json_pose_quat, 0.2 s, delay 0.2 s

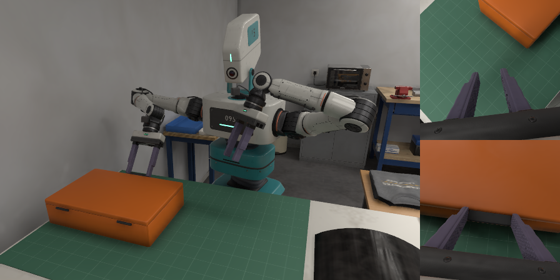R 435 -249 99, 61 15 -78, 24 -97 0, 80. L 363 131 232, 42 -21 -89, -44 -90 0, 40. Base. Camera 1180 594 629, -78 -52 -34, -55 83 -1
{"right": {"position": [0.435, -0.249, 0.099], "rotation": [0.040, -0.936, -0.114, -0.332], "gripper": 0.080}, "left": {"position": [0.363, 0.131, 0.232], "rotation": [0.055, 0.946, -0.218, 0.233], "gripper": 0.040}, "base": [0.000, 0.000, 0.000]}

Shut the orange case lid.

{"right": {"gripper": 0.104}, "left": {"position": [0.363, 0.132, 0.232]}}
